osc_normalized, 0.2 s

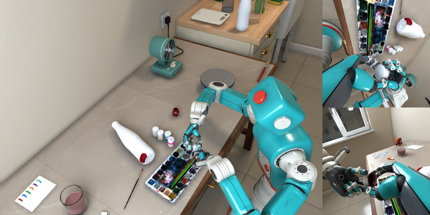R 359 -48 170, -13 93 -34, 99 14 1, 24, tips 9 13 82, 16 48 83, 4 47 83, -6 28 39, -14 27 35. L 356 -39 173, 16 -98 11, -2 11 99, 28, tips 10 -13 82, 15 -51 83, 4 -50 82, -6 -26 43, -14 -26 39. Camera 547 554 966, -9 -72 -69, -98 19 -7

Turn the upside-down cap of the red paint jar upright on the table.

[0.000, 0.000, 0.000, 0.000, 0.000, 0.000, 0.70, 0.002, -0.011, 0.003, 0.001, 0.006, 0.001, 0.000, 0.006, 0.001, 0.000, -0.007, 0.004, 0.000, 0.000, 0.000, 0.000, 0.000, 0.000, 0.000, 0.000, 0.000, 0.96, 0.016, -0.156, -0.067, -0.009, 0.086, -0.024, -0.003, 0.068, -0.029, 0.000, 0.000, -0.006, 0.000, 0.000, 0.000]
